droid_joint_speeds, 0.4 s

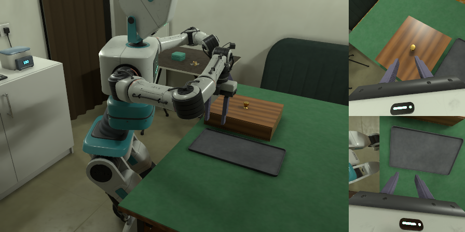R joints 99 44 -81 113 102 -101 5, 399 -170 178, 0 0 -100, 91 -42 0, 56. L joints 95 39 -82 117 -111 100 -89, 503 170 181, 48 15 -87, 30 -95 0, 56. Torso joints 288. Base. Camera 268 -1275 766, -3 88 -47, 100 4 3

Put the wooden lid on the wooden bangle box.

[0.00, 0.00, 0.00, 0.00, 0.00, 0.00, 0.00, 0.56, 0.32, 0.16, -0.09, 0.31, 0.33, 0.03, 0.19, 0.56, 0.002, 0.000, 0.000, 0.000]
